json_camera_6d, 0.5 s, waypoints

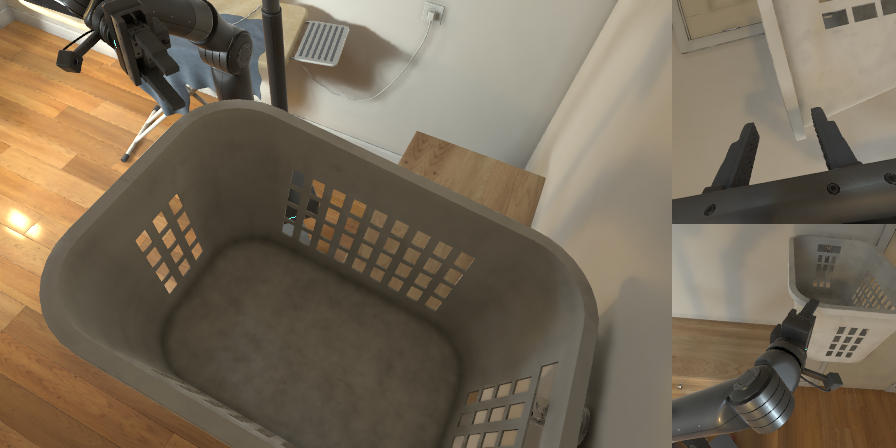R -225 -192 643, 64 71 -28, -16 48 86, 56. Camera 2101, 3 -56 -83
{"arm": {"position": [-0.225, -0.192, 0.643], "rotation": [-0.751, 0.509, -0.422, -0.158, 0.482, 0.862], "gripper": 0.056}}

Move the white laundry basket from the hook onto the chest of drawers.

{"arm": {"position": [-0.184, -0.147, 0.632], "rotation": [-0.751, 0.509, -0.421, -0.157, 0.481, 0.863], "gripper": 0.056}}
